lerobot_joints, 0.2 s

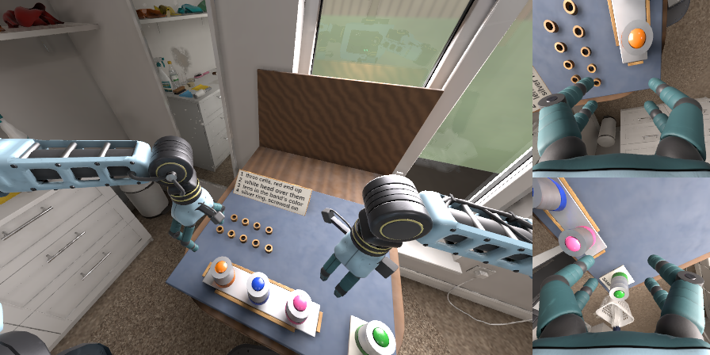R joints 73 51 -71 139 88 -101 132, 308 -137 172, 0 0 -100, 70 -72 0, 69, tips 19 -43 131, 19 43 131, -19 43 131, -19 -43 131. L joints 121 61 -120 131 -80 78 -141, 364 203 172, 0 0 -100, -90 44 0, 71, tips 19 43 131, 19 -43 131, -19 -43 131, -19 43 131. Torso joints 712. Base. Camera 135 11 596, 72 9 -69, 13 -99 0
{"right_j1.pos": 73.4, "right_j2.pos": 51.4, "right_j3.pos": -71.2, "right_j4.pos": 139.4, "right_j5.pos": 87.5, "right_j6.pos": -101.4, "right_j7.pos": 132.0, "right_grip.pos": 62, "right_thumb_x.pos": 18.7, "right_thumb_y.pos": -42.9, "right_thumb_z.pos": 131.0, "right_index_x.pos": 18.6, "right_index_y.pos": 42.8, "right_index_z.pos": 131.0, "right_middle_x.pos": -18.6, "right_middle_y.pos": 42.9, "right_middle_z.pos": 131.2, "right_ring_x.pos": -18.6, "right_ring_y.pos": -43.3, "right_ring_z.pos": 131.4, "left_j1.pos": 121.2, "left_j2.pos": 60.6, "left_j3.pos": -120.2, "left_j4.pos": 130.7, "left_j5.pos": -80.1, "left_j6.pos": 78.5, "left_j7.pos": -140.9, "left_grip.pos": 63, "left_thumb_x.pos": 18.6, "left_thumb_y.pos": 43.5, "left_thumb_z.pos": 130.8, "left_index_x.pos": 18.6, "left_index_y.pos": -43.4, "left_index_z.pos": 131.0, "left_middle_x.pos": -18.6, "left_middle_y.pos": -43.5, "left_middle_z.pos": 130.8, "left_ring_x.pos": -18.6, "left_ring_y.pos": 42.7, "left_ring_z.pos": 130.7, "t1.pos": 711.9, "forward.pos": 0.0, "left.pos": 0.0, "turn_left.pos": 0.0}

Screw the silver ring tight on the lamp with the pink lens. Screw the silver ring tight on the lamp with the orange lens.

{"done": true}
